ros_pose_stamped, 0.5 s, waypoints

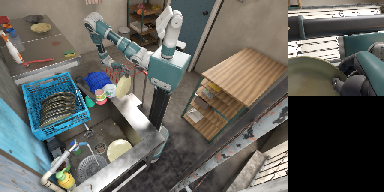R 48 -290 466, 51 70 -50, -51 71 49, 0, tips 16 58 119, 21 71 125, 4 68 125, -13 67 122, -27 69 110. Base. Camera 771 194 1251, -61 -26 -75, -48 87 9
pose: {position: {x: 0.0480, y: -0.2899, z: 0.4663}, orientation: {x: -0.151, y: 0.852, z: 0.350, w: 0.359}}
gripper: {position: 0.0000}
thumb: {thumb_x: 0.0164, thumb_y: 0.0577, thumb_z: 0.1189}
index: {index_x: 0.0209, index_y: 0.0711, index_z: 0.1245}
middle: {middle_x: 0.0043, middle_y: 0.0676, middle_z: 0.1247}
ring: {ring_x: -0.0131, ring_y: 0.0666, ring_z: 0.1216}
little: {little_x: -0.0271, little_y: 0.0690, little_z: 0.1095}
base: {forward: 0.0000, left: 0.0000, turn_left: 0.000}

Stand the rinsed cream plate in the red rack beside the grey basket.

pose: {position: {x: -0.1017, y: -0.3471, z: 0.4617}, orientation: {x: -0.260, y: 0.874, z: 0.329, w: 0.247}}
thumb: {thumb_x: 0.0181, thumb_y: 0.0728, thumb_z: 0.1096}
index: {index_x: 0.0205, index_y: 0.0583, index_z: 0.1214}
middle: {middle_x: 0.0039, middle_y: 0.0632, middle_z: 0.1224}
ring: {ring_x: -0.0131, ring_y: 0.0655, ring_z: 0.1213}
little: {little_x: -0.0271, little_y: 0.0689, little_z: 0.1095}
base: {forward: 0.0002, left: 0.0000, turn_left: 0.000}
